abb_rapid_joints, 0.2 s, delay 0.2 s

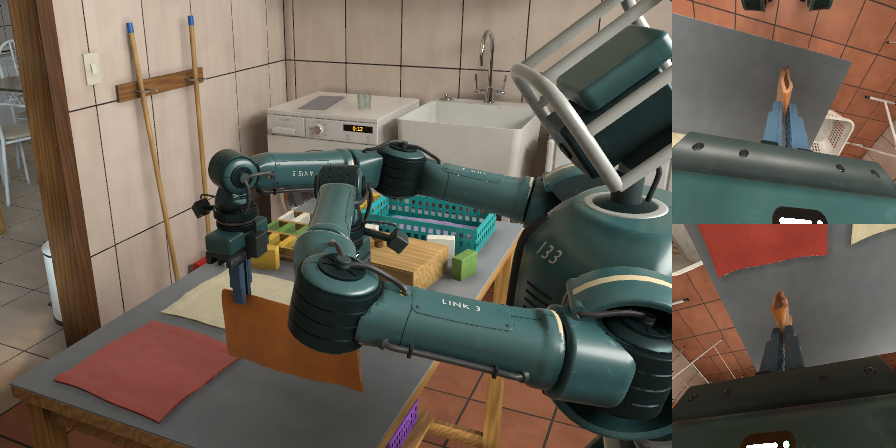R joints 100 8 -90 51 -83 98 58, 582 -59 190, 0 -1 -100, -24 -97 1, 5. L joints 102 13 -87 95 -77 95 -111, 404 -14 190, -1 0 -100, 24 97 0, 6. Torso joints 347. Base. Camera 204 898 693, 21 -91 -35, -98 -22 -1
T_ROB_R: MoveAbsJ [100.1,7.6,-89.7,51.2,-83.3,97.9,57.9], vmax, fine, tool0;
T_ROB_R: g_MoveTo 4.5;
T_ROB_L: MoveAbsJ [102.3,13.2,-86.9,95.2,-77.1,94.7,-110.8], vmax, fine, tool0;
T_ROB_L: g_MoveTo 6.4;
Set_torso [347.3];
Set_base [0.0,0.0,0.0];

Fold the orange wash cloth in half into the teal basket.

T_ROB_R: MoveAbsJ [103.5,5.9,-88.5,47.2,-82.1,101.5,56.1], vmax, fine, tool0;
T_ROB_R: g_MoveTo 1.8;
T_ROB_L: MoveAbsJ [105.4,12.5,-84.2,92.5,-74.0,98.2,-111.7], vmax, fine, tool0;
T_ROB_L: g_MoveTo 7.6;
Set_base [0.0,-0.1,0.0];
